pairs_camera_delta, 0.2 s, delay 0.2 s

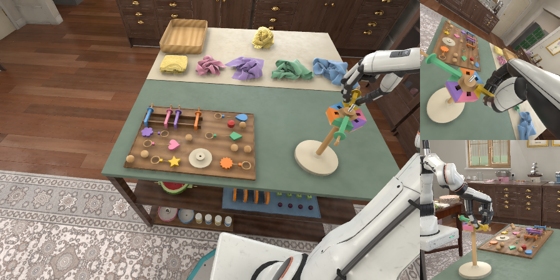R 483 -139 692, -4 54 84, -81 -51 29, 15, tips 20 47 176, 33 83 178, 9 84 178, -15 61 80, -31 59 73. Base. Camera 1513, 0 -62 -79

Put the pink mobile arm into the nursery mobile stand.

position x=+0 y=-2 z=-2 grip=+7 thumb thumb_x=+1 thumb_y=-3 thumb_z=+0 index index_x=+1 index_y=+5 index_z=+0 middle middle_x=+0 middle_y=+4 middle_z=+0 ring ring_x=+1 ring_y=-4 ring_z=+10 little little_x=+1 little_y=-4 little_z=+9 | base forward=+0 left=+0 turn_left=+0.0
